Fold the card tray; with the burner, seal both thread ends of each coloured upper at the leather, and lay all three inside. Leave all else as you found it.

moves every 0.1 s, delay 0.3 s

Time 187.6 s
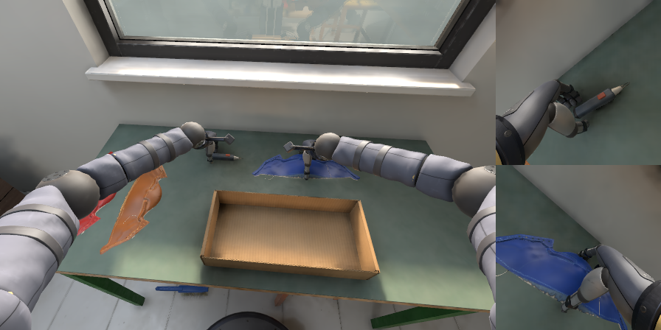C550 R552655384500600500506500600096t515488623i524605625m506606625r490540566l479539559e600578301 L468655395500600500491500400040t515481624i521426625m504425626r487425621l472423609e418587308 E500550

Rt503516502i498497501m498483501
Rt504529503i499483504m498483501
Rt504533501i500483504m499485501
Rt503527500i500483503m499487501
Ri500488501m500487500
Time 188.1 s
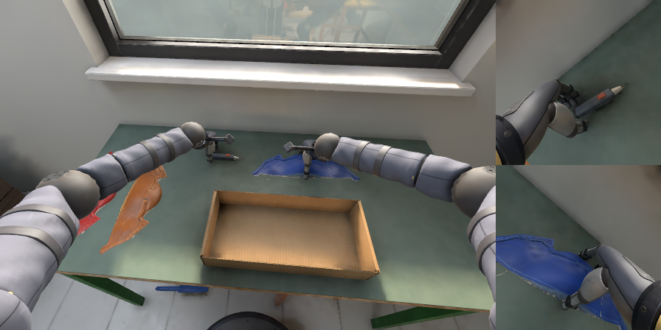C550 R552655384500600501506499600094t516493624i522603625m505601625r490540566l479539559e600578301 L468655395500600500491500400040t515481624i521426625m504425626r487425621l472423609e418587308 E500550

Rt501507499i500493501m500487500
Ri500495500m500487499
Ri500493500m500488499
Rm500489499
hold
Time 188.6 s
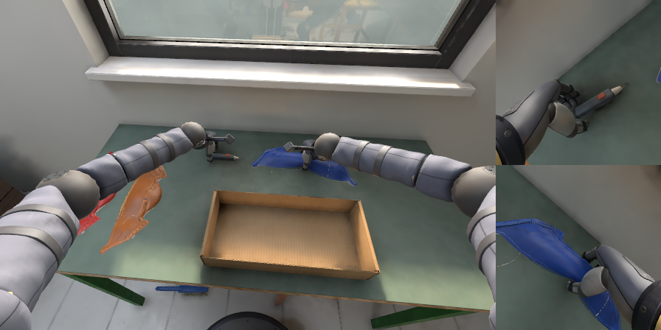C550 R552655384500600500506500600041t520526626i522583629m504579627r490540566l479539559e600578301 L468655395500600500491500400040t515481624i521426625m504425626r487425621l472423609e418587308 E500550

Ri500496500
hold
R500500499 L500498500t500504500i500495500m500496499r500496500l500496500
R500492499 L500487500t500513500i500487500m500488499r500487500l500488500
R500481500 L500476500t500520500i500480500m500480500r500482501l500482497
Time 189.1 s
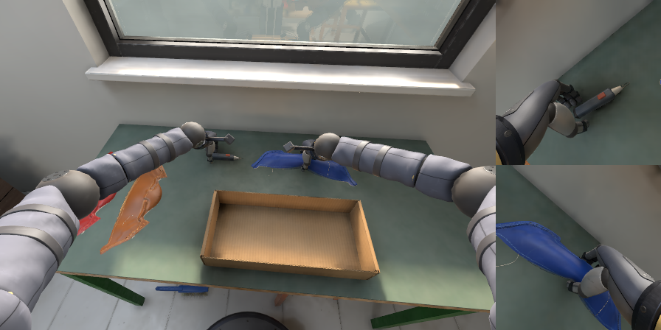C550 R552655384500600501506499600032t521526625i522579629m504567626r490540566l479539559e600578301 L468655395500600500491500400040t515481624i521426625m504425626r487425621l472423609e418587308 E500550

R500467500e508482501 L498471498500501500500t500524500i499479501m500476501r500476500l500481493
R499459496e511477500 L494473495500504500500t500520499i500481499m500480500l501489495
R496454489e514477497 L487481489500510500500i500489498r500490499l500493496
R492452481e515478495 L479490484500517500500r500494500l499493497
R489456475 L472497479499523500500
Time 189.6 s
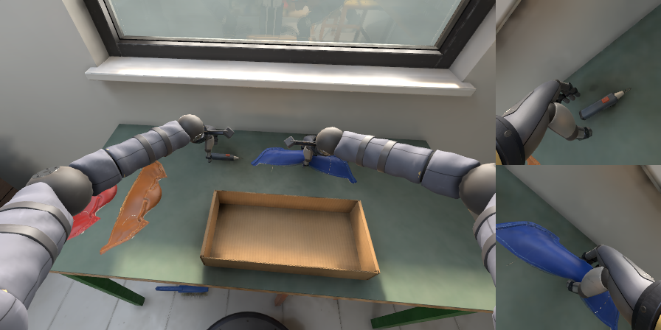C550 R552648383500600500506500600031t521526625i522577629m504566626r490540566l479539559e602575301 L467647395500600500490500400080t515501625i521405626m504405626r487406622l472405607e415584308 E500550

R488464471499501500500 L468501474499527500500
R486476464 L466503472500528500500
R483486457 L465502473500528499500
R480495449500501500500 L465502473499528499500
R478499443e504502496 L465502473499529500500
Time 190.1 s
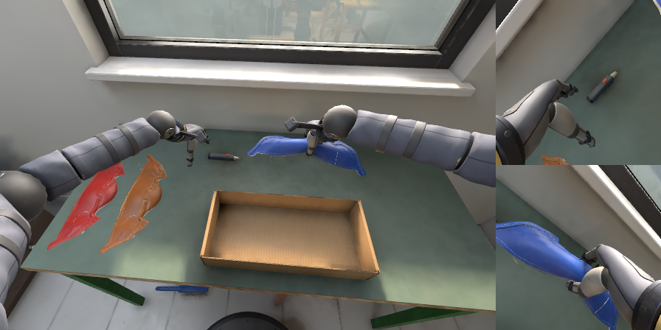C550 R548625373500600500507500600031t521526625i522577629m504566626r490540566l479539559e610564298 L456642386499600500458499409096t515512623i521396625m504394625r487393622l472396602e398580301 E500550

R477501441499501500500e499503500 L465502473500529500500
R477500442e496506503 L466502473500528500500
R478501444499501500500e491510506 L466502473500529500500
R480503450e487511509 L466502473499529500500
R484510461e486514508 L465502473499529500500
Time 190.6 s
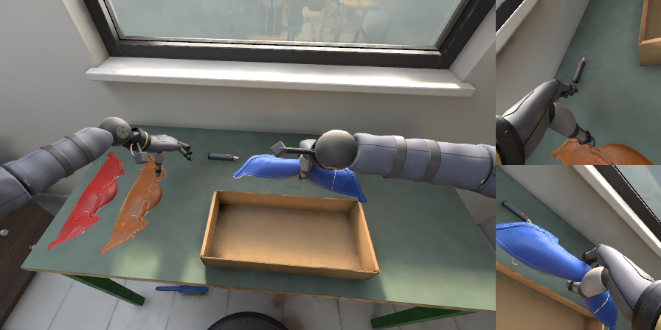C550 R537622346500600501509499600031t521526625i522577629m504566626r490540566l479539559e612565296 L437643371499600500418500442096t515512623i521396625m504394625r487393622l472396602e384578289 E500550

R488518471e487517505 L467503473499528500500
R493529481e489519501 L471502477500524500500
R496538488e492522497 L477502482499518500500
R498540493e495522495 L487501490499511500500
R498537496e495519495 L496500497
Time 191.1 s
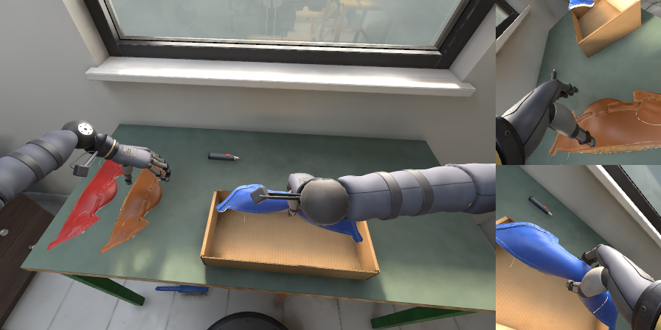C550 R528625322500600500510500600031t521526625i522577629m504566626r490540566l479539559e607572299 L420644357500600500400500491096t515512623i521396625m504394625r487393622l472396602e380578284 E500550

R499531498e497515495
R500526499e497511496
R500524499e497510497
R500522499
R500513500
